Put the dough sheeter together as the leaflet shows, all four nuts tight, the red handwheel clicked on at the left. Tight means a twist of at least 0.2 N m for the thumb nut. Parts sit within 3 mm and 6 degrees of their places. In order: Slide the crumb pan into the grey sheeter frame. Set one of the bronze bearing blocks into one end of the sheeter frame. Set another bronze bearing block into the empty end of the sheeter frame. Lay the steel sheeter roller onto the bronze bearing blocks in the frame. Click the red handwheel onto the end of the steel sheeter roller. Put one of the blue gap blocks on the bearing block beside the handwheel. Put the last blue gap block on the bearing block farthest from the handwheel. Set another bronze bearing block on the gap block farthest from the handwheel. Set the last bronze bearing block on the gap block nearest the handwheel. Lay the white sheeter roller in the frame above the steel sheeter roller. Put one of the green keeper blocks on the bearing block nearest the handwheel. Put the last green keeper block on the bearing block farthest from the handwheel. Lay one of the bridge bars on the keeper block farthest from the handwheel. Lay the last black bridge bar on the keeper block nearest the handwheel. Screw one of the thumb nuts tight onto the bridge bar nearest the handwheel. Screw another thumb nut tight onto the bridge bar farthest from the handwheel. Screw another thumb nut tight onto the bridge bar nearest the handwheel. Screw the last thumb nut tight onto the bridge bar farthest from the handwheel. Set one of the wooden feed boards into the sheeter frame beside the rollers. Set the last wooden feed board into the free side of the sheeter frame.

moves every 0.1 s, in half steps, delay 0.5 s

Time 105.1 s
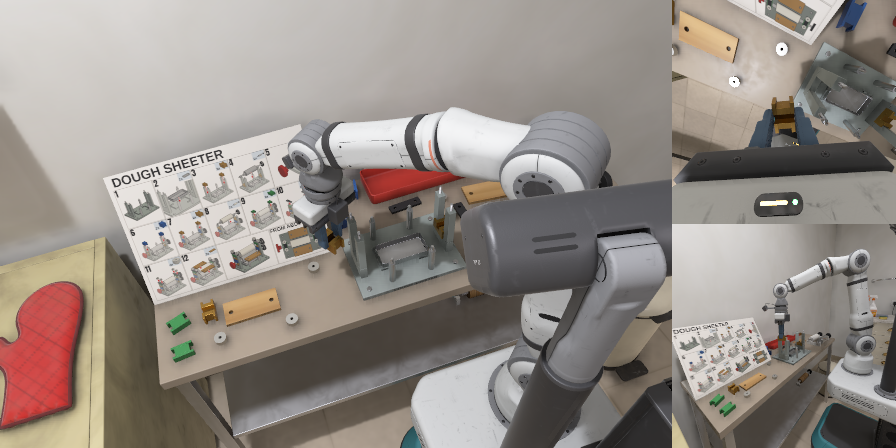C549 R477693405499600499572501570027e550606355

R516542521500526500500
R509546511500516500500
R504538502500506500500
R500520500
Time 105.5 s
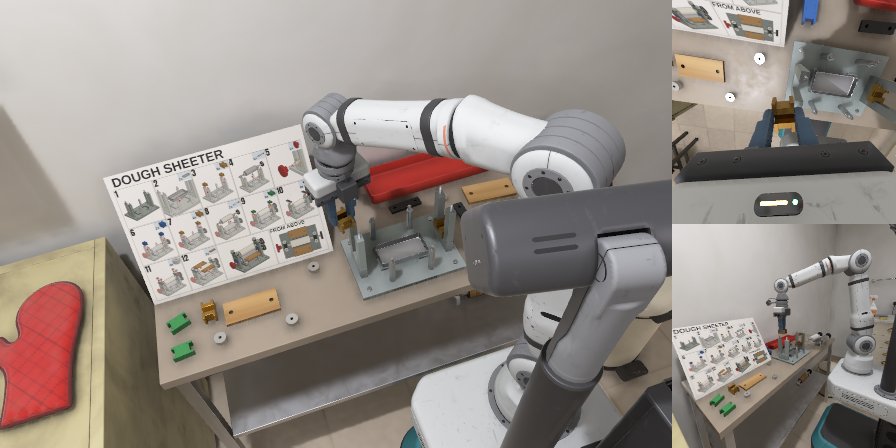C549 R483687413499600500588501548027e553605355

hold
hold
hold
hold
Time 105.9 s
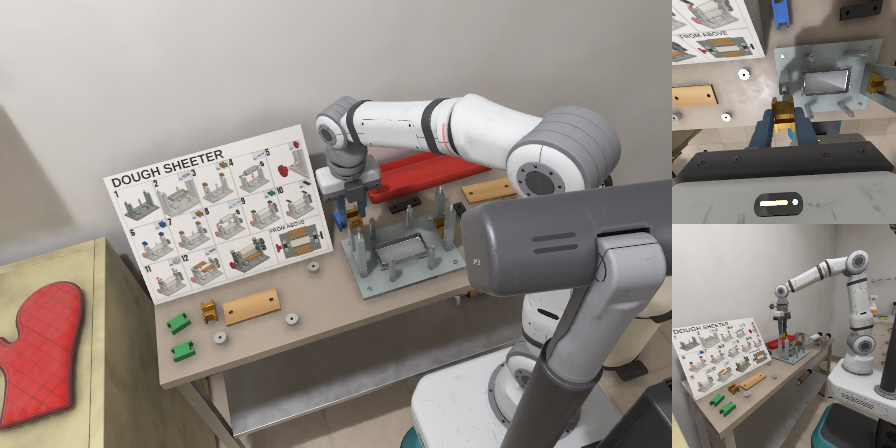C549 R487695418499600500596501529027e552606358

R500502500
R502506500498500500500
R502508502
R500508502
R500508500
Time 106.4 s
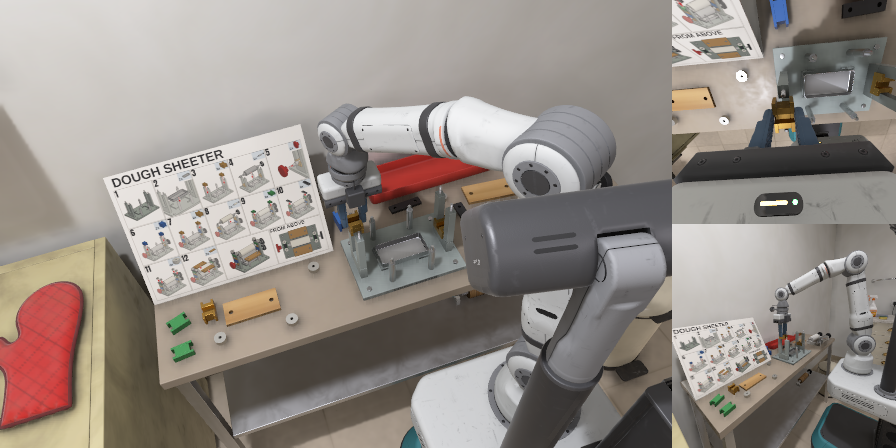C549 R487697418499600500596501529027e551606358

R500508498
R500508500
hold
hold
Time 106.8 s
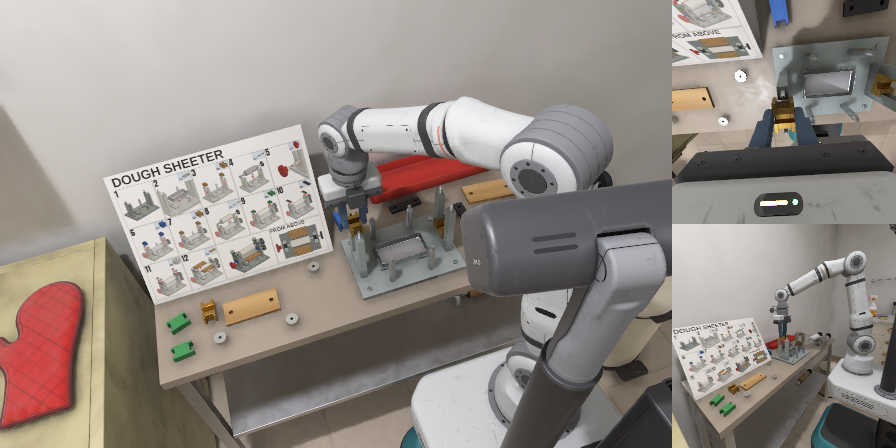C549 R488698418499600499596501529027e551606359

hold
R500516498
R500534498
R500546500
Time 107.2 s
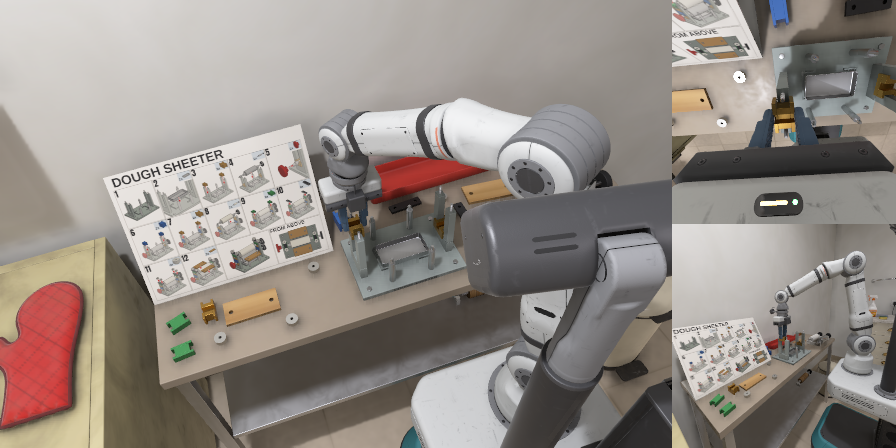C549 R487700418499600499596501529027e550606359

R500548500
R500548500
R500544500
R500534500
R500524500
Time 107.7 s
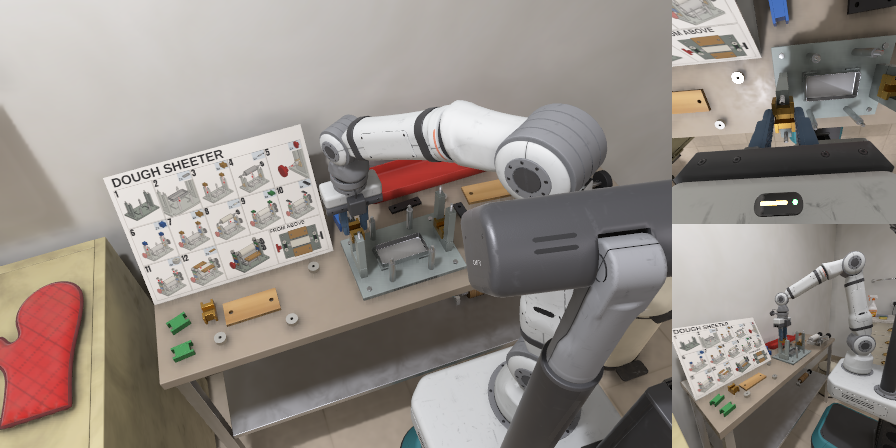C549 R488704418500600499596501529027e549607360

R500512500
hold
hold
hold
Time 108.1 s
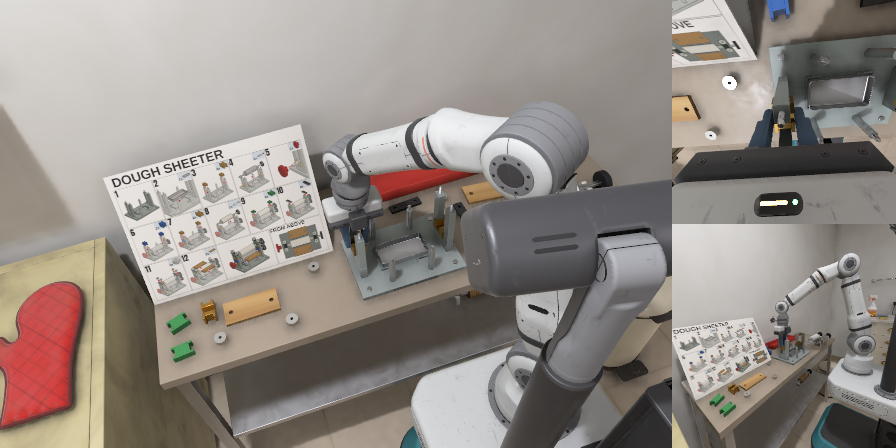C549 R488715418500600499596501529027e546608364

hold
R500500500500500498510
R500500500500500498508
R500498500500500500500
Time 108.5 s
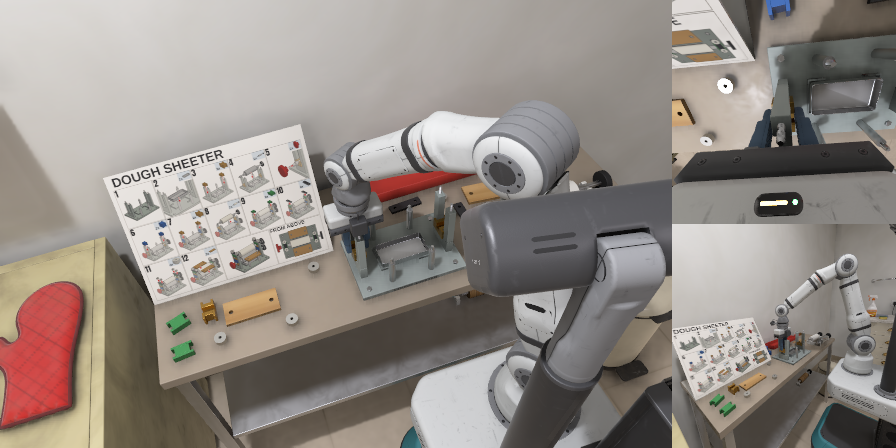C549 R488718418499600499596501529027e544609365

hold
R500486498
R500462500
R500436500
R502416500
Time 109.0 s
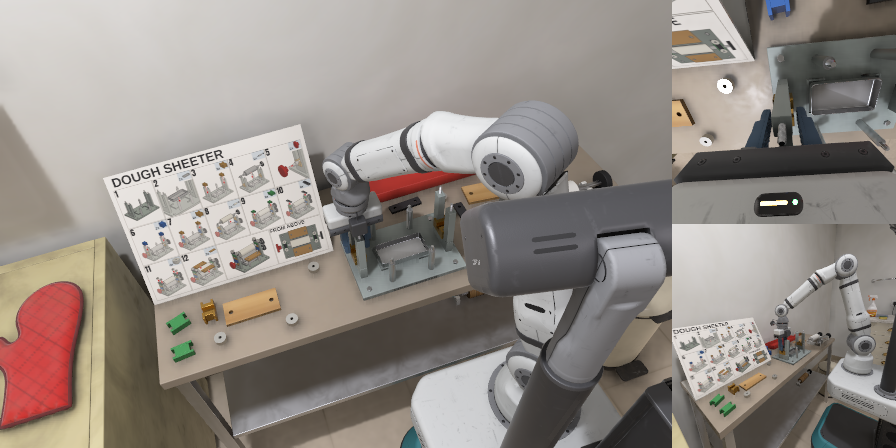C549 R488718418500600499596500529035e544609365

R516410501500496500500
R542416505500490500500
R567432510500482500500
R583454511500470500500
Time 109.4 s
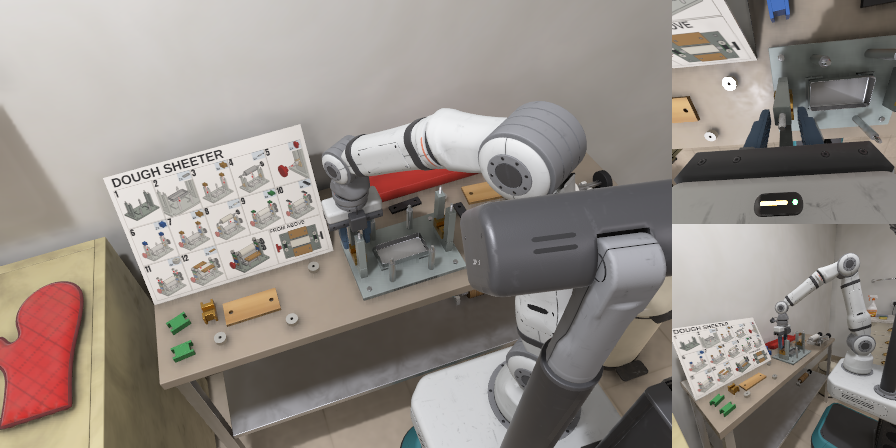C549 R488712418500600499596500529035e546608363

R591472512500464498531
R595482514500464498500
R597490512500462498500
R597494512500462498500
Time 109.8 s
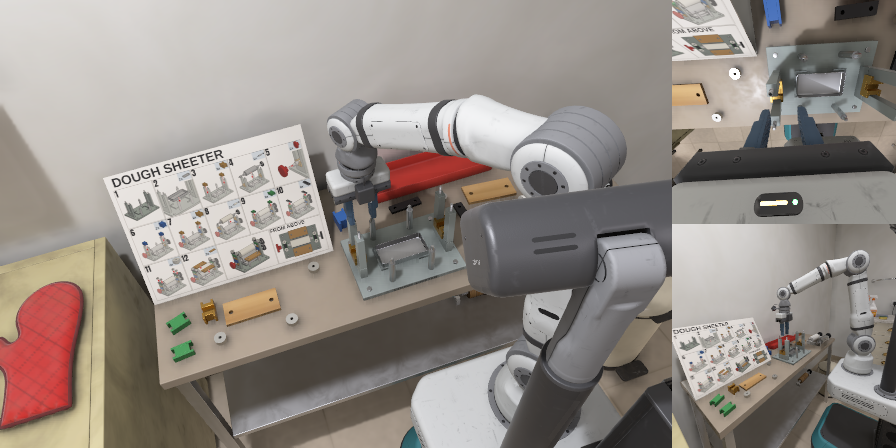C549 R496692419499600499593501537035e556605355

R597500514500462498500
R599504514500462498500
R599506514500462498500
R597508514500464498500
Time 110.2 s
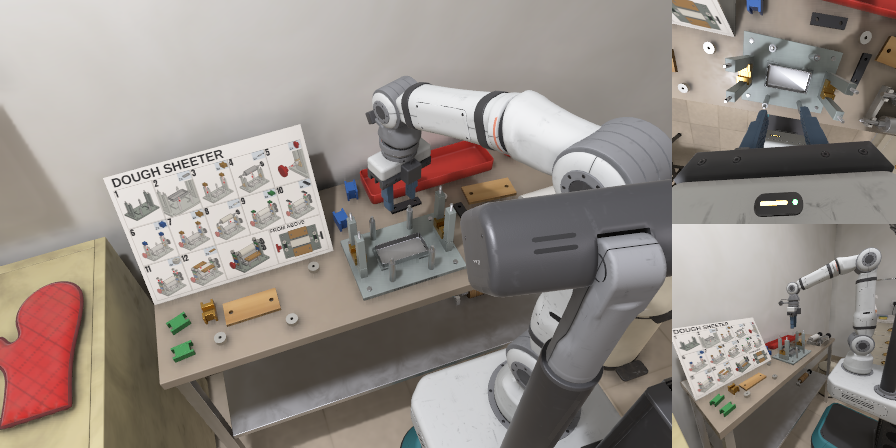C549 R513688422499600499582501558047e563604349

R597512516500464498500
R597516514500462498500
R597518514502462498500
R597520514502462498500
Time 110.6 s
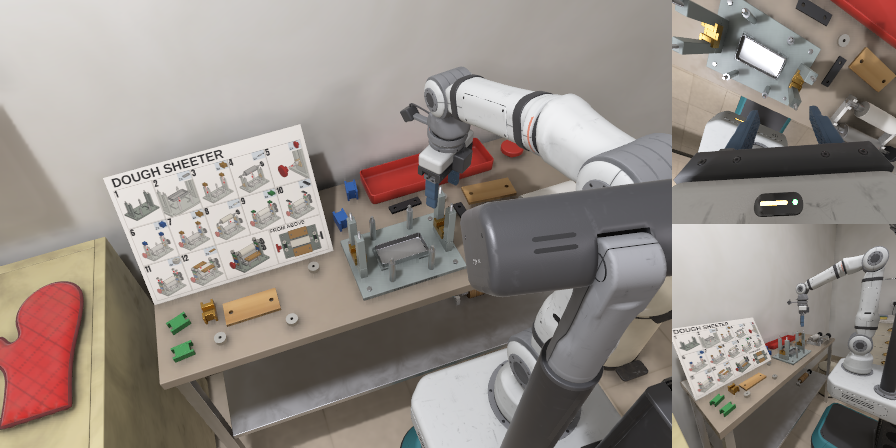C549 R537688425500600499559501581066e568604341

R597524514500462498500
R595528514500462498500
R593530514500464498500
R593534512500464498500
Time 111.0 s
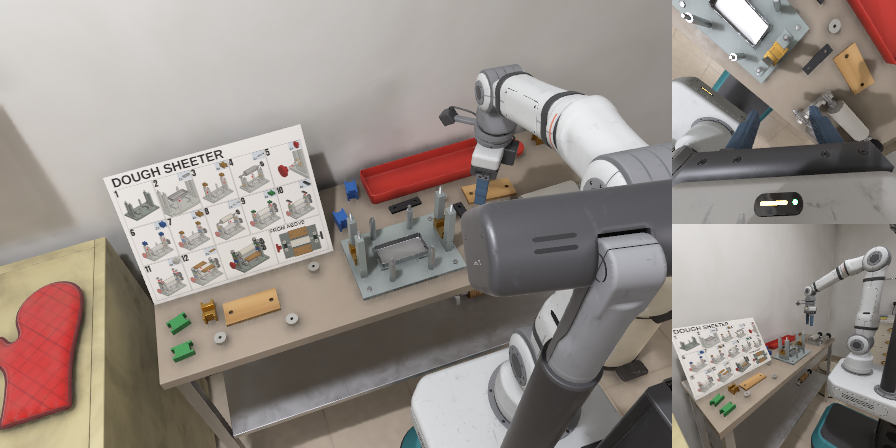C549 R556690427499600499538501593066e567604340

R591540514500462498500
R587546513500462498500
R581554513500466498500
R573564512500470498500
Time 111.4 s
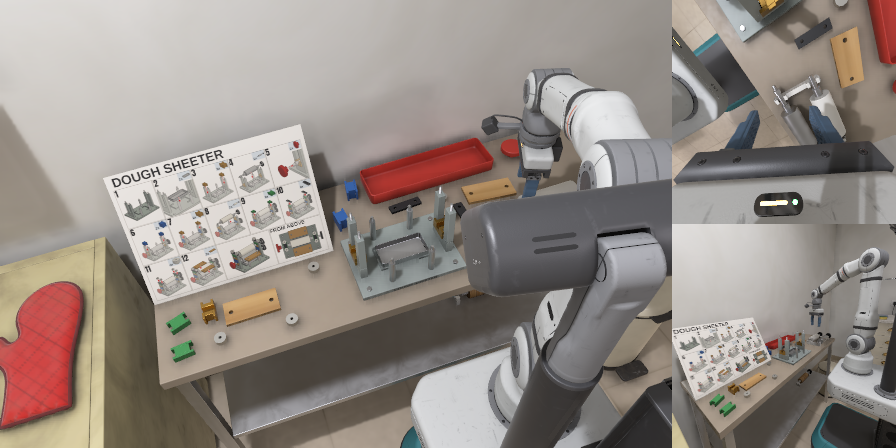C549 R579696430499600500507500600066e567604345

R553564508500480498500
R530554504
R512536501500498498500
hold
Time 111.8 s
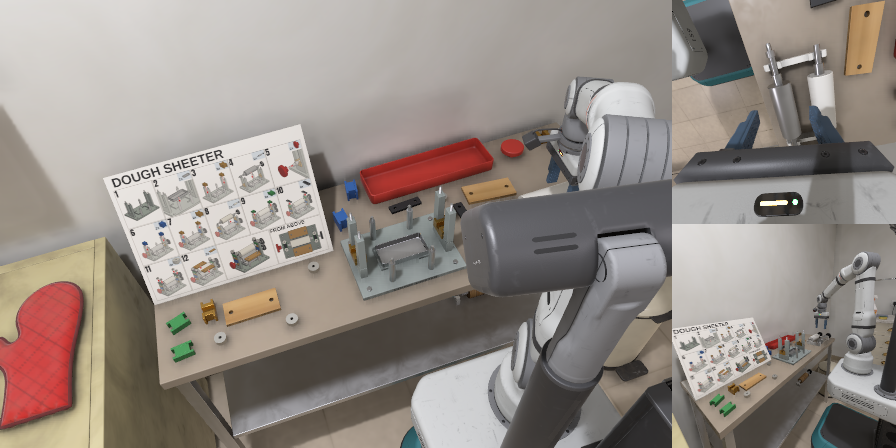C549 R595704433499600500483500598066e569604352

hold
R500500500
hold
R500510500
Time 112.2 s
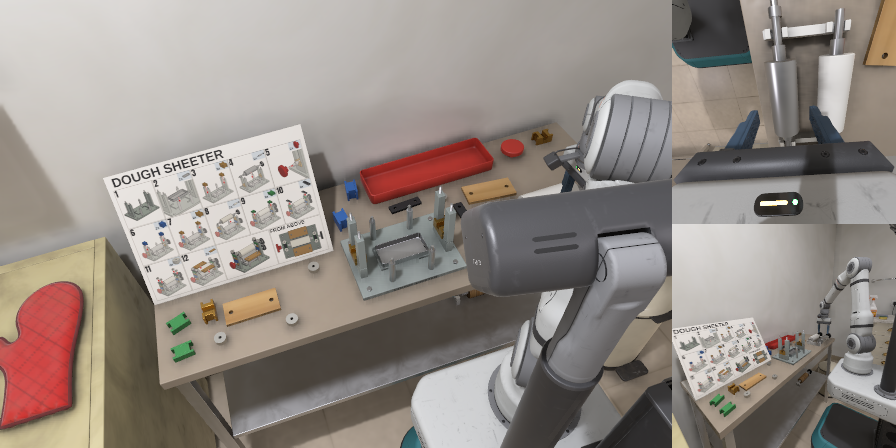C549 R605716434500600500471500596066e574606362

R498526500
R498542500
R498548500
R498542498
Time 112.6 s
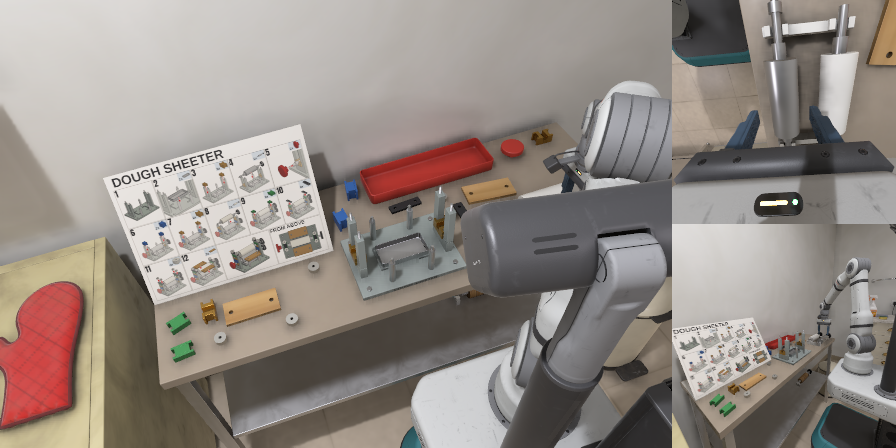C549 R605717434500600500471500596066e575606364

R498534498
R500528500
R500526500
R500520500
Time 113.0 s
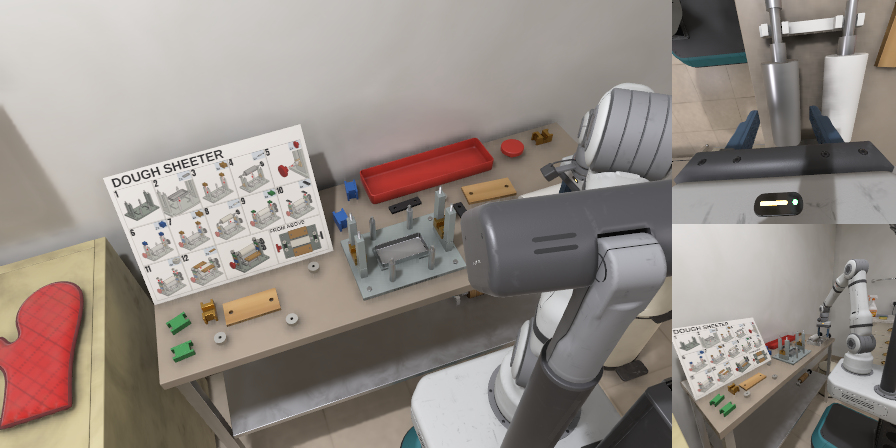C549 R605724434500600500471501596066e576607367

R500510500
hold
hold
R500498500500500502460
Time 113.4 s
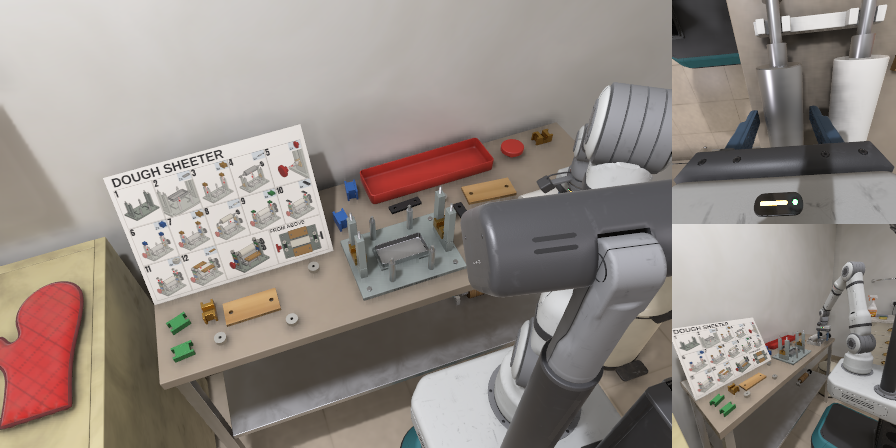C549 R605732434500600500471501596066e578609372

R500498500500500502460
R500500500500500500460
hold
R500500500500500500460
R500500500500500500460
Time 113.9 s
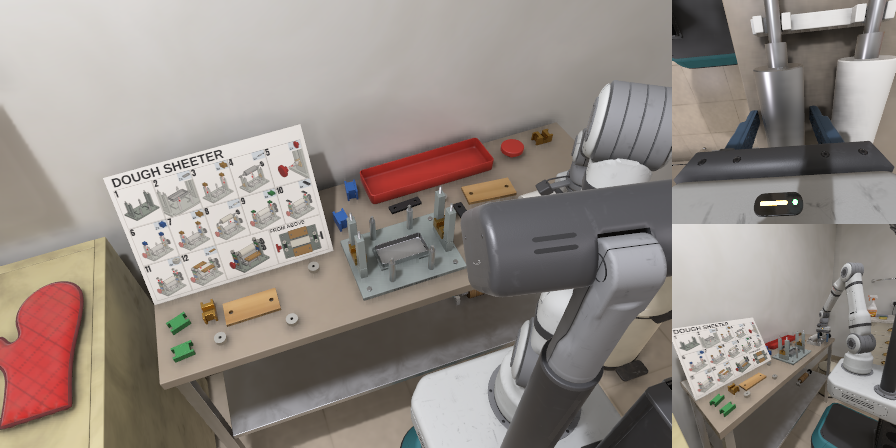C549 R605733434500600500471500596066e579609373

R500500500500500500490
R500500500500500500490
R500500500500500500490
hold
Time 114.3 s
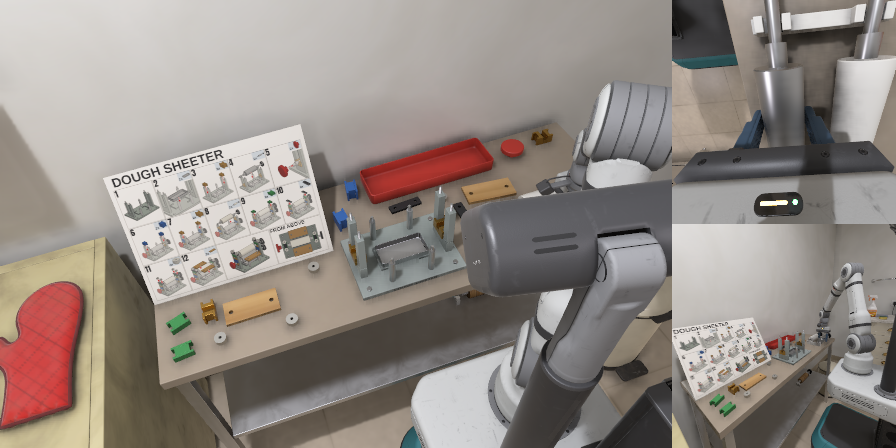C549 R605733434500600500471500596049e579609373

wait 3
R500480500
R498456500
R486430499
R470410498
R456402496
R446402494
R438406493
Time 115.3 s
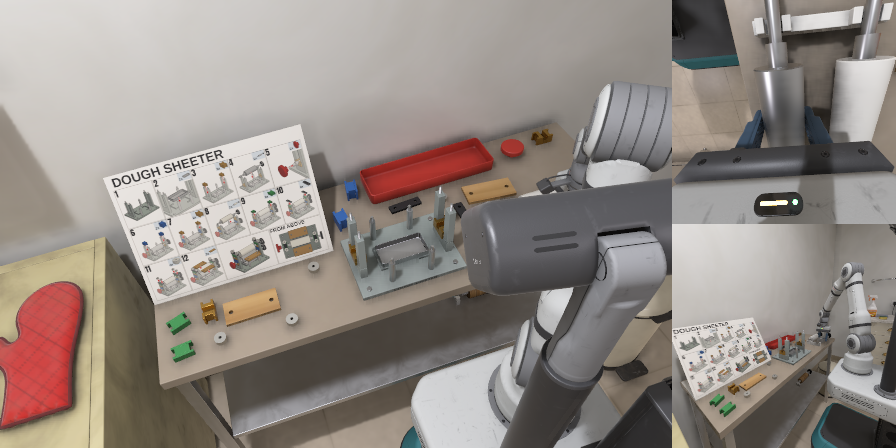C549 R604730434500600499471501596049e578608371

R434406495
R432410494
R430412494
R428414492
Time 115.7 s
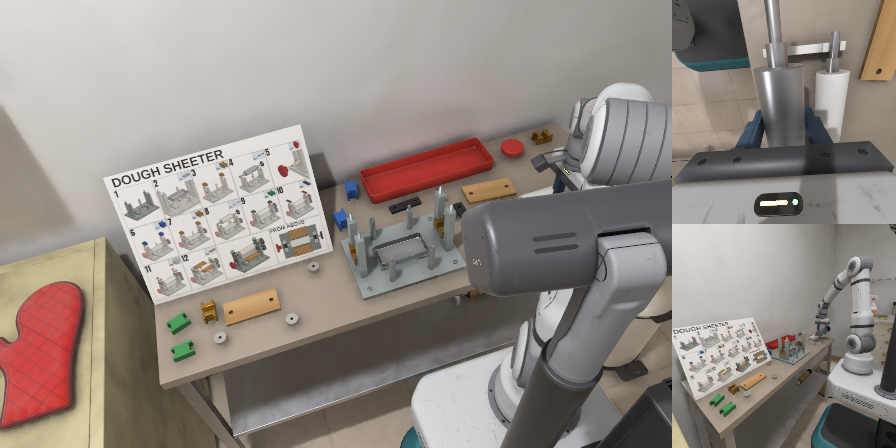C549 R596711433500600499471501596049e571605357

R424416492
R420420493502500500500
R418424493
R414428491
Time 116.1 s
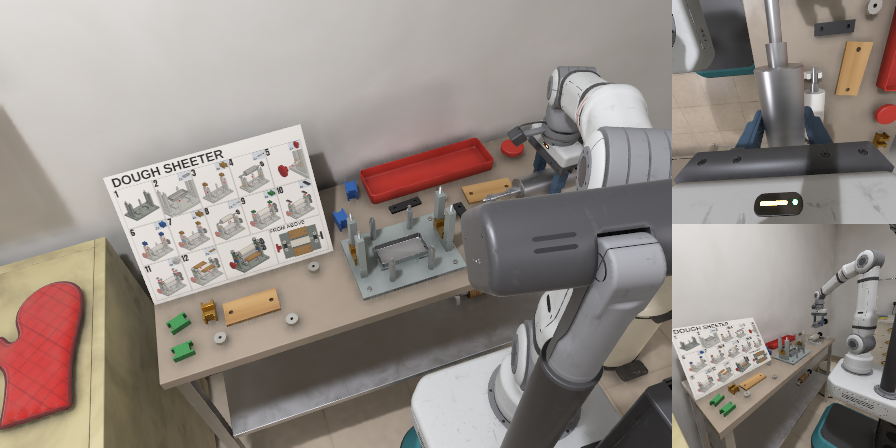C549 R583694432500600499471501596049e567604347

R410432491
R406440492
R402452492
R396472491
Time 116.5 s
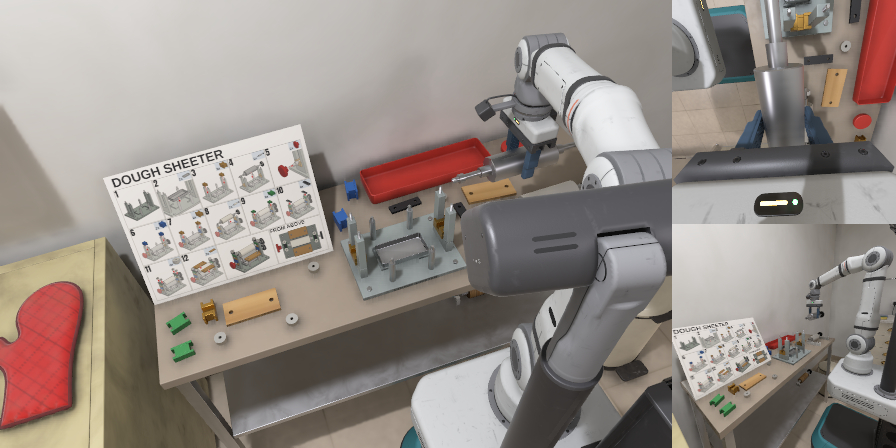C549 R566677430500600500471500596049e566604339

R395492489
R401522490500500502500
R412552493
R430576494
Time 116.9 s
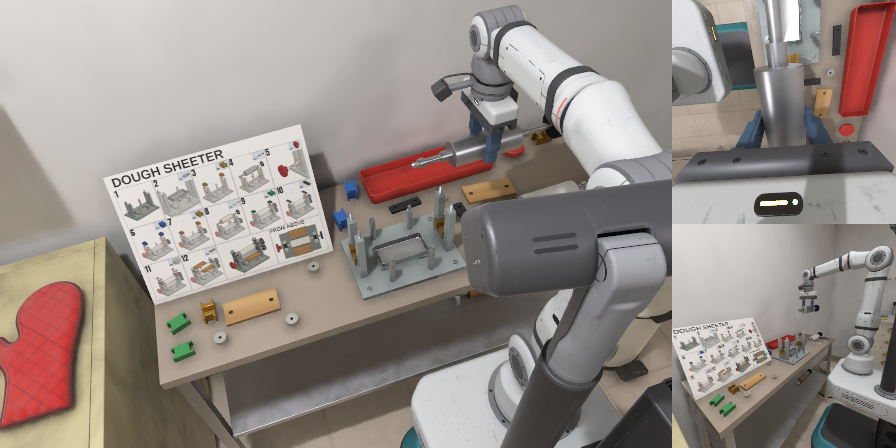C549 R547664428501600500471500596049e568604337

R446588496
R462596497
R472600498
R480602498
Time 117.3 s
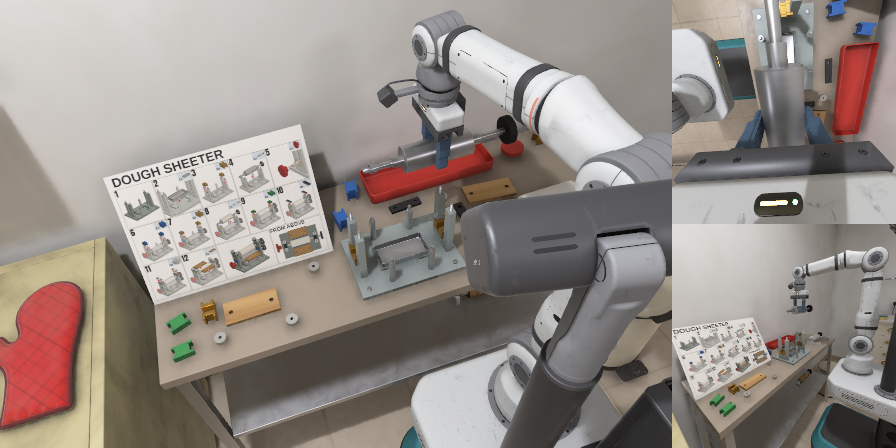C549 R525666426500600500471500596049e567604342

R486602499
R490600499
R494592500
R498572500
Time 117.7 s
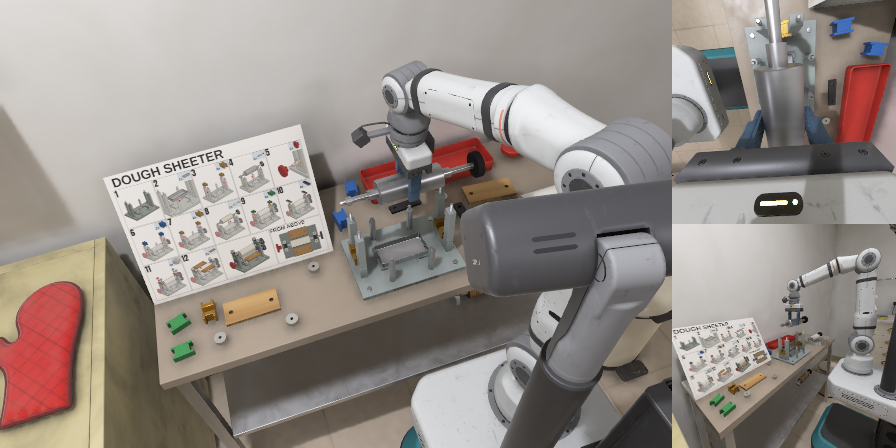C549 R514687425500600500471500596049e563604349

R500550500
R502524500
hold
hold
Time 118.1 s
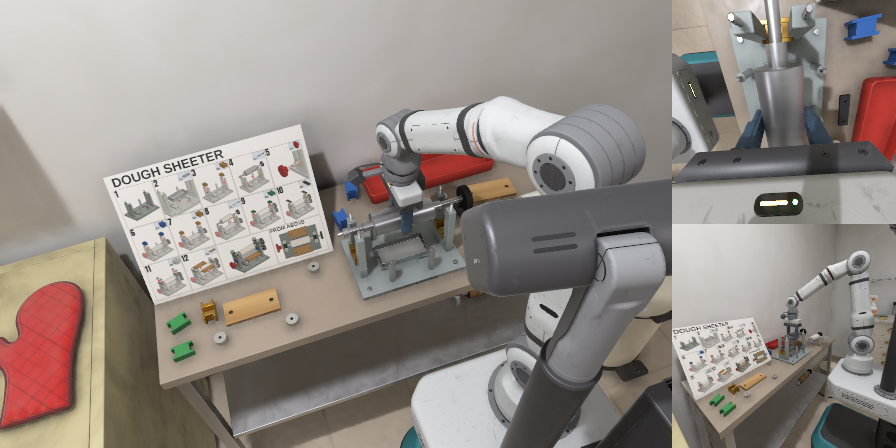C549 R511712425500600500471500596049e556605359

hold
R500496498
R500500498
R498502498
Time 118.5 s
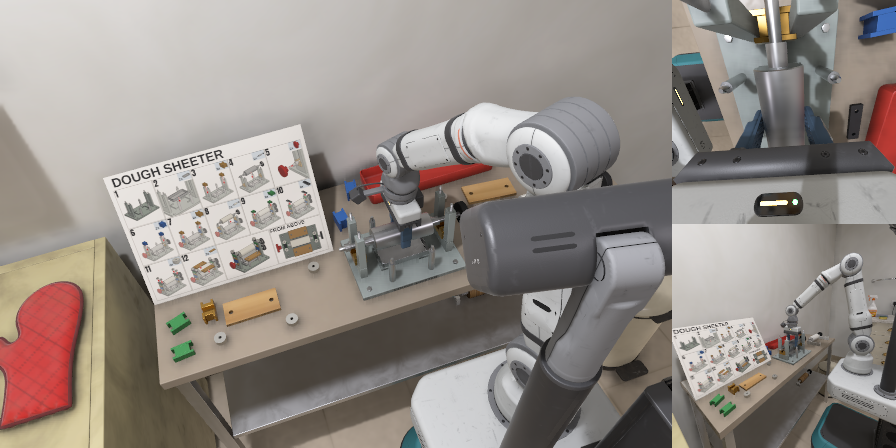C549 R511720425500600500471500596049e554606362

R498504498
R500504498
R502504498
R502504500
R500506500
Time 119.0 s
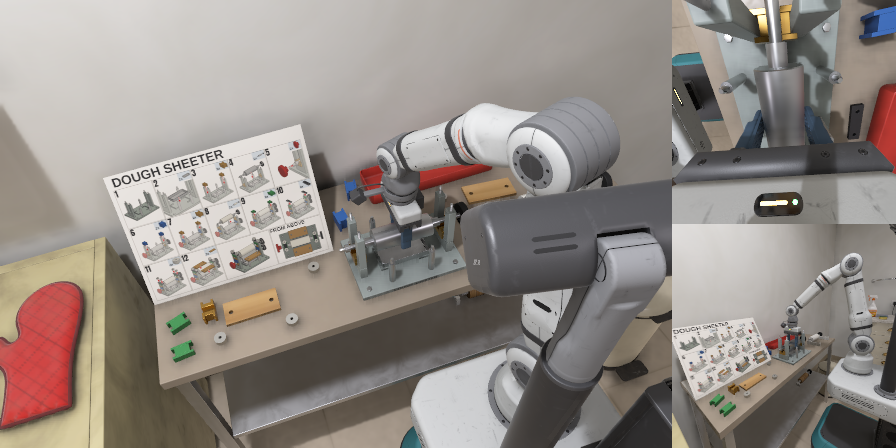C549 R511720425500600500471500596049e554606363

R500506500
R500504498
R500502498
R500504500
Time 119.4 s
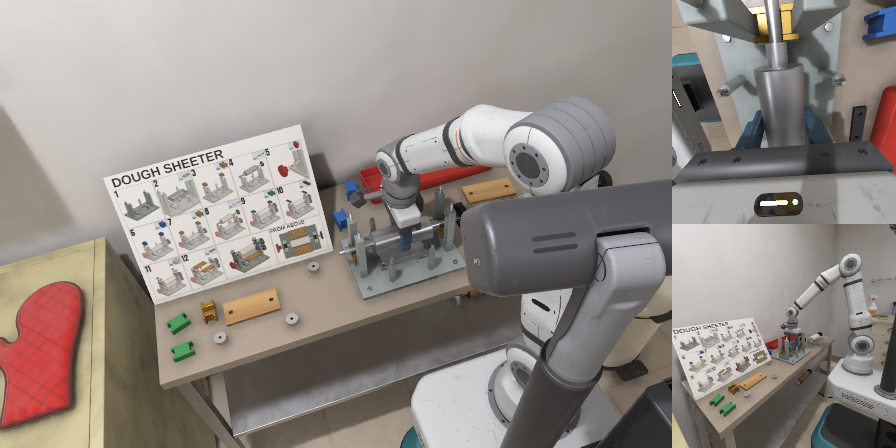C549 R511722425500600500471500596049e553607363

R500504500
hold
R500496500
hold
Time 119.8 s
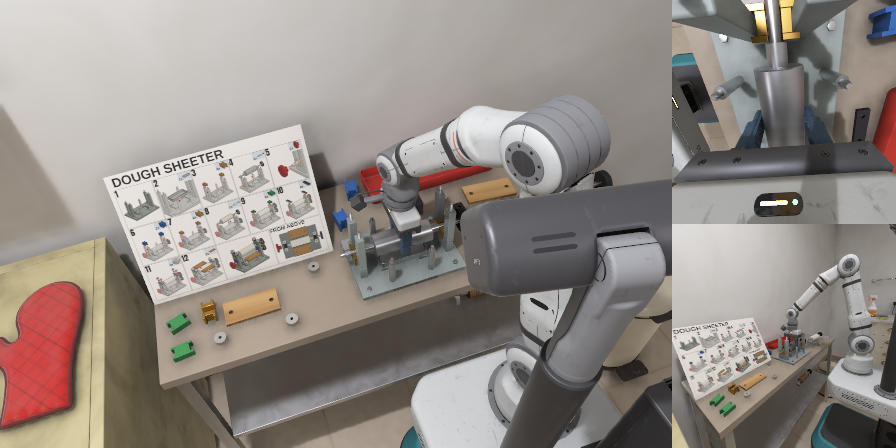C549 R511725424500600500471500596049e552607365

hold
hold
hold
hold
R500500500500500500513
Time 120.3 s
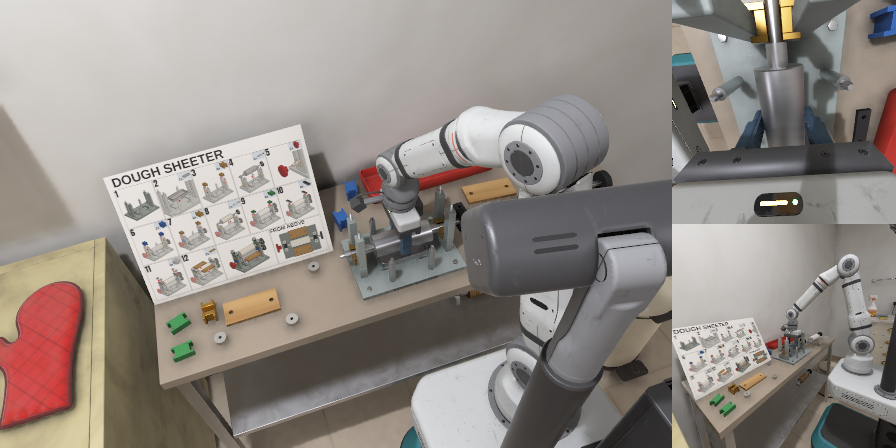C549 R511725425500600500471500596049e552607365

hold
hold
hold
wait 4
R502474500
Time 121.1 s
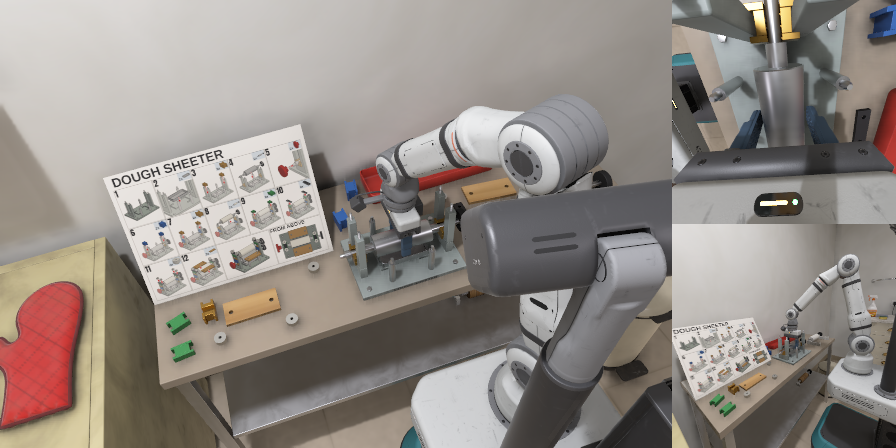C549 R511725425500600500471500596062e552607365

R502446498
R503420492
R507410487500502500500
R519416488500512498500
R531432495500524494500
R536450503501532492500
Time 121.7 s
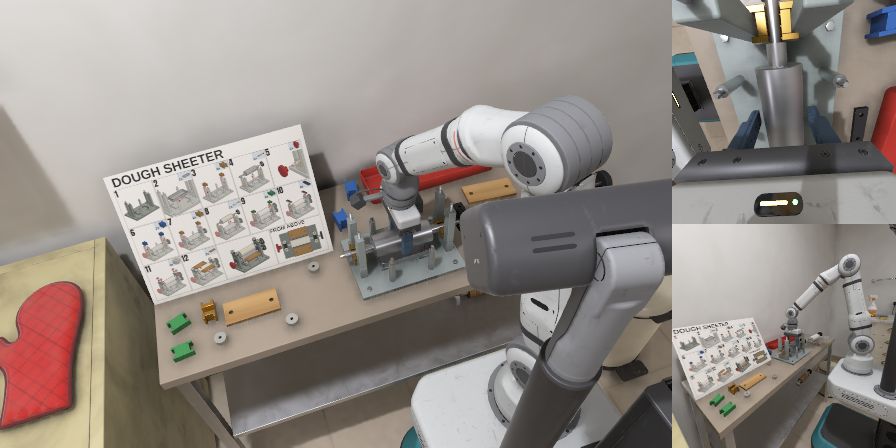C549 R511721425500600500471500596062e553607364

R539462509501534492500
R541472513501536490500
R543478518499536490514
R544482522499536490500
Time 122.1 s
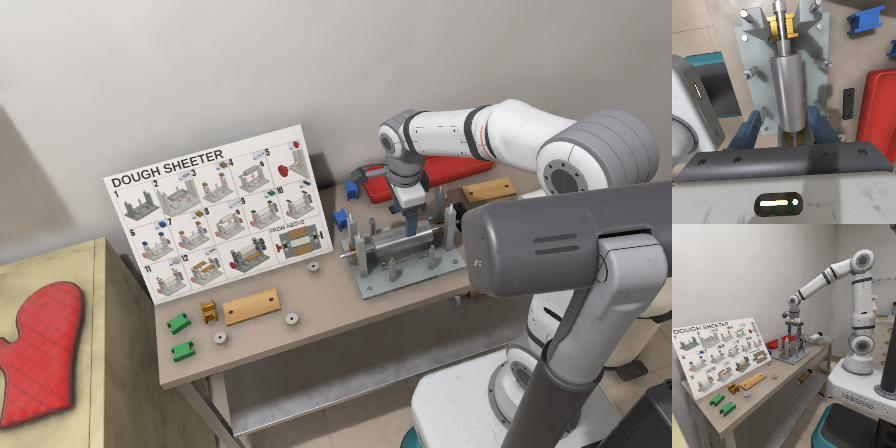C549 R514704422501600500477500597062e560605354

R546486522499536490500
R544490524499536492500
R544492524497536492500
R544494526497536490500
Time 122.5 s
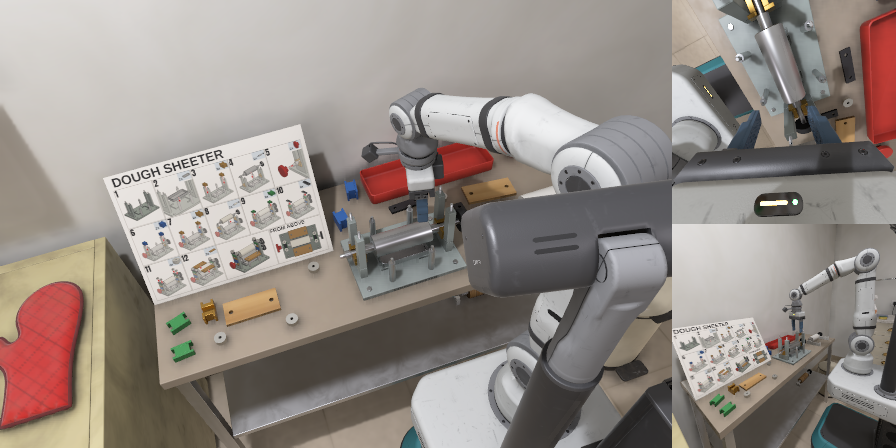C549 R523696425507600500503500600062e563604350

R542496526497536490500
R542498526497536492500
R542500526495536494500
R542502528495536494500
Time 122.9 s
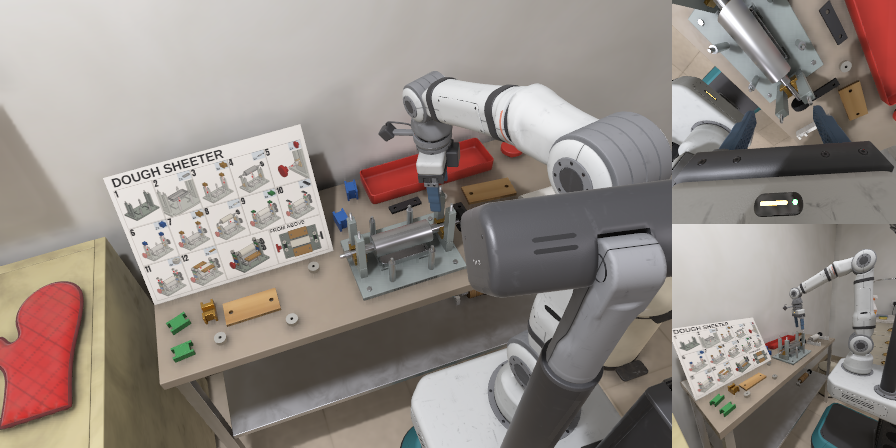C549 R533693430513599496531500595076e562604352

R540504527495536492500
R540504527495536492500
R540504527495534494500
R540504527492534495500
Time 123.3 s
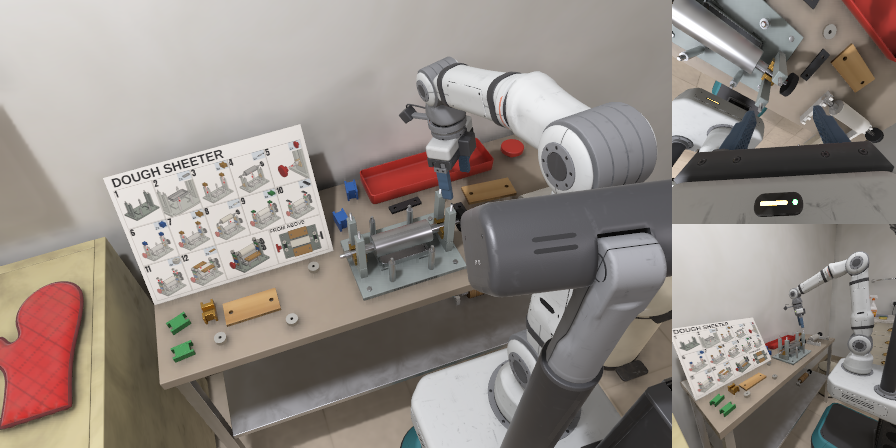C549 R542692435517598488555500583076e561605358

R538506527492536495500
R536508529492536495500
R536508529492536495500
R536508529492536495500
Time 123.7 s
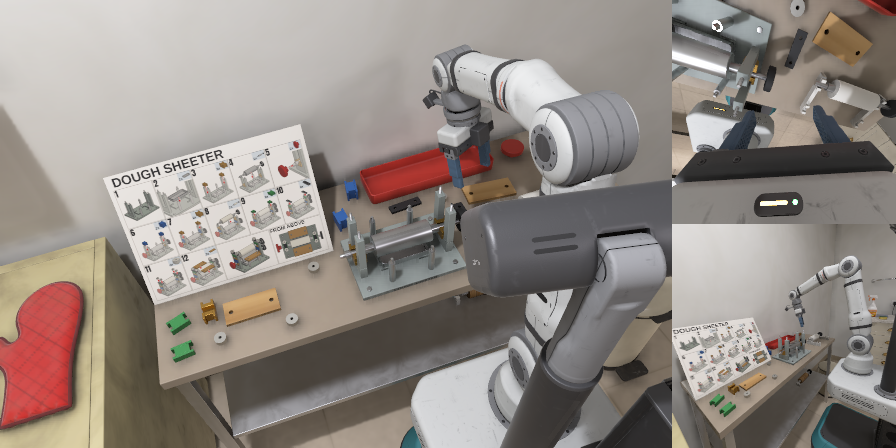C549 R551693441518596479576500565076e561607367

R534508527492532497500
R521506516496520498500
hold
hold
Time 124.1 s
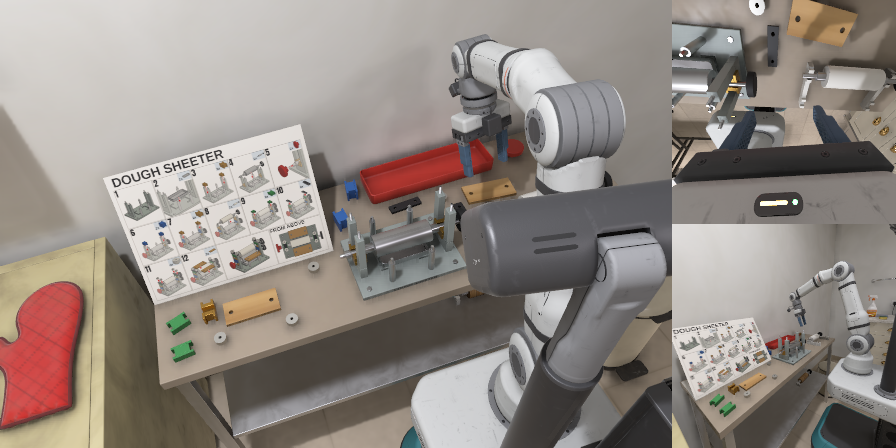C549 R560694448513594468592500539076e562610379

hold
R515504513496516500500
R528508526492530499500
R535514533490536499500
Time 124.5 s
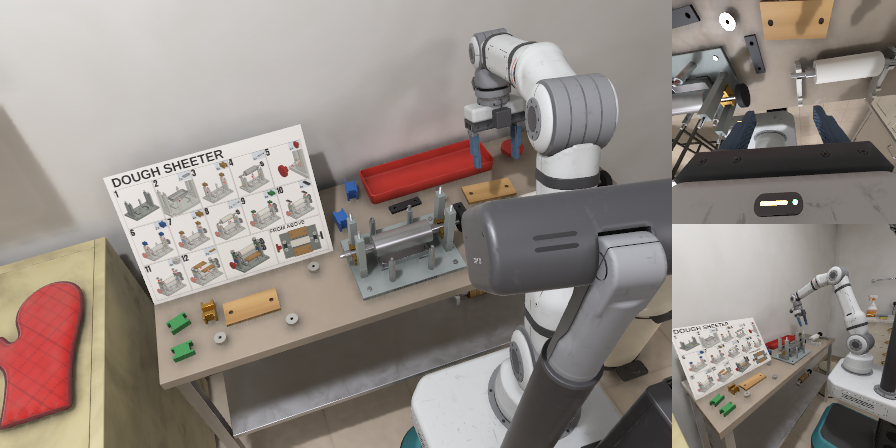C549 R565696452509592463597500524076e564613385

R532512531492536499500
R530512531492536501500
R532514531492536501500
R531514533492536501500
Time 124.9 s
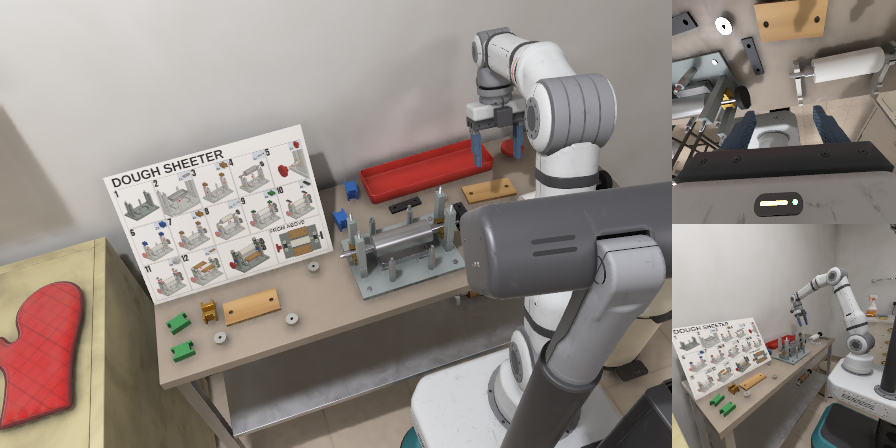C549 R567697455505591459599500513076e566615390

R529514533492536501500
R527516532492536503500
R527516532492536503500
R527516532492536503500
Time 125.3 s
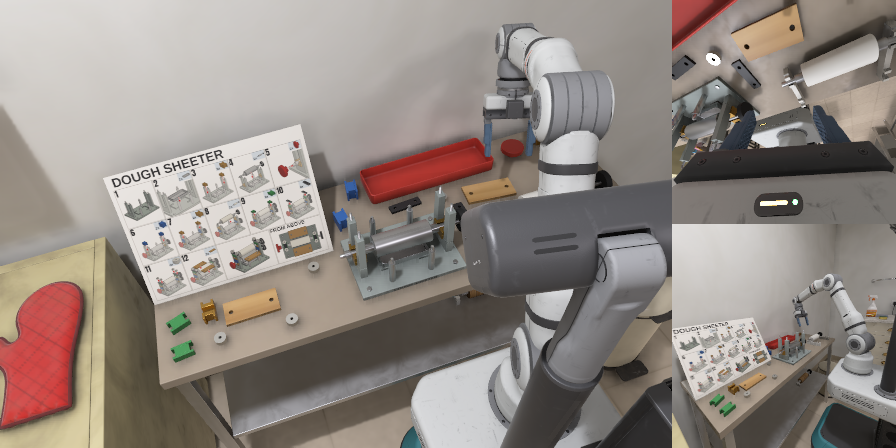C549 R573699461494589454599500488076e570620398

R525518534492536503500
R525520536494536505500
R525520536494536505500
R525520536494536505500
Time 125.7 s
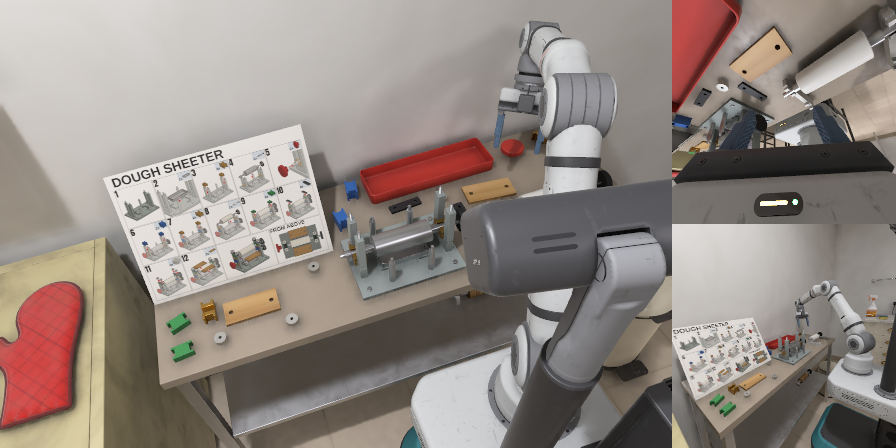C549 R580702468480585452592500462076e576627407

R523520538495536508500
R521522538495536508500
R521522538495536508500
R519524540495536508500
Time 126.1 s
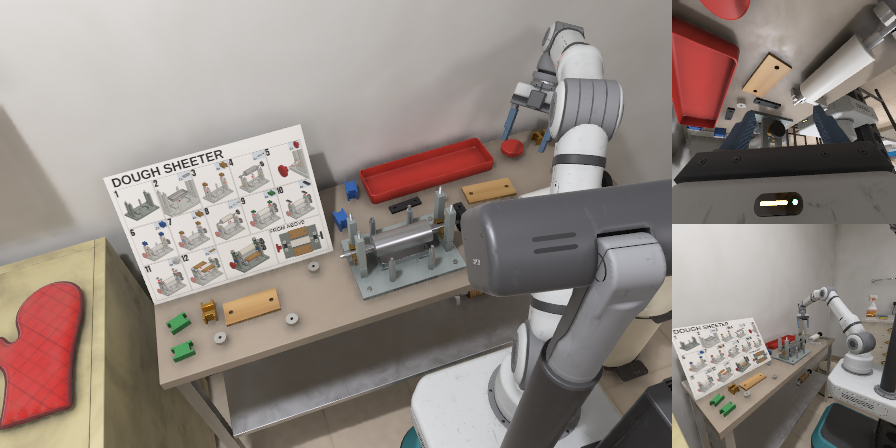C549 R585706476464581454578500438076e584635414

R519526540495536508500
R515528539497536508500
R513530541499534508500
R510538545500528506500
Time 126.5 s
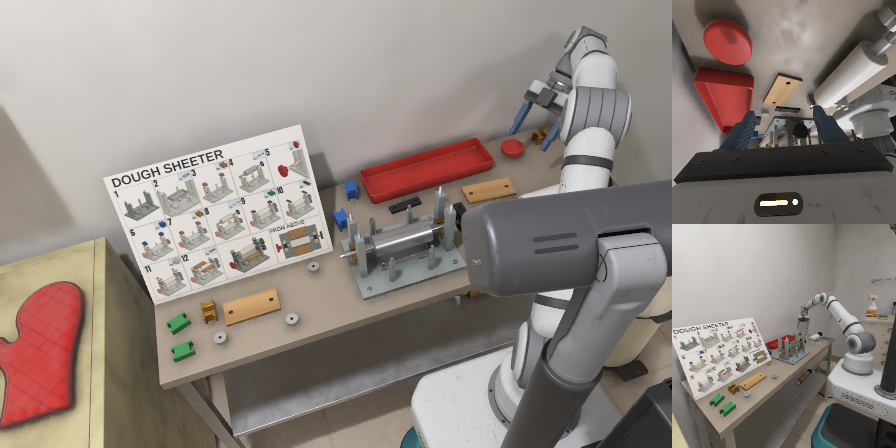C549 R590711484449577463559500419076e591643420

R506546547498522504500
R499542538500514504500
R494530526
R495516512
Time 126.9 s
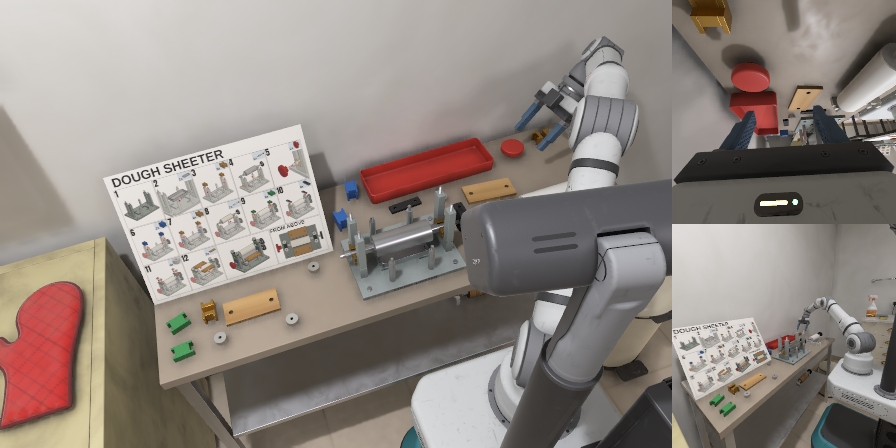C549 R594717494435572478532500405076e599653424

hold
hold
hold
hold
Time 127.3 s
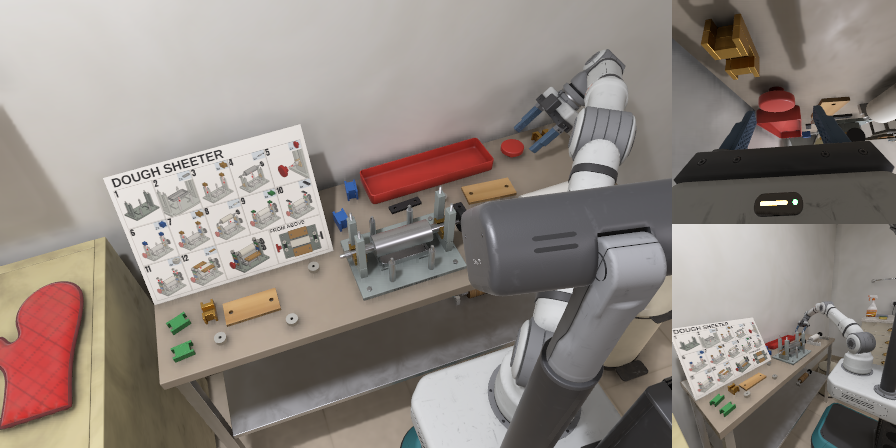C549 R595726502431570485521500402076e601660427

R488512501
R478524500
R474526500
R476522498
R478520496
